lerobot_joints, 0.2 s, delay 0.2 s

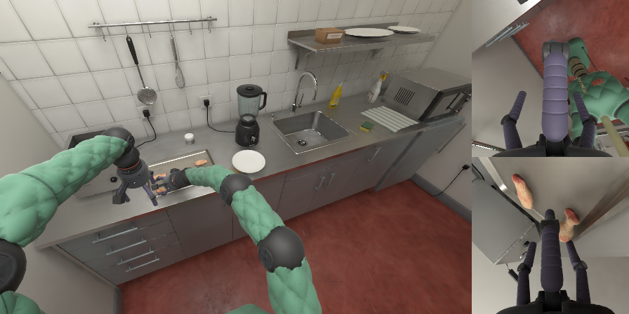R joints -10 56 24 53 55 18 -4, 778 96 47, 53 59 -61, -41 -46 -79, 66. L joints -16 23 7 83 -20 73 23, 548 115 266, 0 0 -100, 0 -100 0, 102. Torso joints 263. Camera 54 -30 830, 68 -27 -68, -36 -93 0
{"right_j1.pos": -9.6, "right_j2.pos": 55.5, "right_j3.pos": 24.2, "right_j4.pos": 53.3, "right_j5.pos": 55.0, "right_j6.pos": 17.7, "right_j7.pos": -3.9, "right_grip.pos": 65, "left_j1.pos": -16.2, "left_j2.pos": 23.3, "left_j3.pos": 7.2, "left_j4.pos": 83.0, "left_j5.pos": -20.2, "left_j6.pos": 73.2, "left_j7.pos": 23.2, "left_grip.pos": 100, "t1.pos": 262.8}

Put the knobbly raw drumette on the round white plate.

{"right_j1.pos": -9.2, "right_j2.pos": 63.0, "right_j3.pos": 17.3, "right_j4.pos": 49.6, "right_j5.pos": 48.3, "right_j6.pos": 19.7, "right_j7.pos": 2.9, "right_grip.pos": 65, "left_j1.pos": -16.1, "left_j2.pos": 23.3, "left_j3.pos": 7.2, "left_j4.pos": 83.0, "left_j5.pos": -20.2, "left_j6.pos": 73.2, "left_j7.pos": 23.1, "left_grip.pos": 100, "t1.pos": 262.8}
